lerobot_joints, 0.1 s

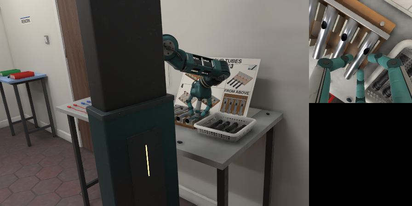R joints 108 38 33 46 -99 58, 53 -436 53, 23 3 -97, -96 -17 -23, 38, tips 0 -28 153, 24 14 153, -24 14 153. Torso joints 788. Base. Camera -737 356 458, 78 -55 -29, -60 -80 -8
{"j1.pos": 108.1, "j2.pos": 38.4, "j3.pos": 33.2, "j4.pos": 46.3, "j5.pos": -99.3, "j6.pos": 57.6, "grip.pos": 26, "thumb_x.pos": 0.0, "thumb_y.pos": -27.7, "thumb_z.pos": 153.0, "index_x.pos": 23.8, "index_y.pos": 13.8, "index_z.pos": 152.7, "middle_x.pos": -23.6, "middle_y.pos": 13.6, "middle_z.pos": 152.6, "t1.pos": 788.3, "forward.pos": 0.0, "left.pos": 0.0, "turn_left.pos": 0.0}

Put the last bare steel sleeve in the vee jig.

{"j1.pos": 108.4, "j2.pos": 35.9, "j3.pos": 41.5, "j4.pos": 47.2, "j5.pos": -103.0, "j6.pos": 62.2, "grip.pos": 32, "thumb_x.pos": 0.0, "thumb_y.pos": -27.6, "thumb_z.pos": 153.0, "index_x.pos": 30.5, "index_y.pos": 17.7, "index_z.pos": 154.6, "middle_x.pos": -28.5, "middle_y.pos": 16.1, "middle_z.pos": 153.8, "t1.pos": 788.4, "forward.pos": -0.1, "left.pos": 0.0, "turn_left.pos": 0.0}
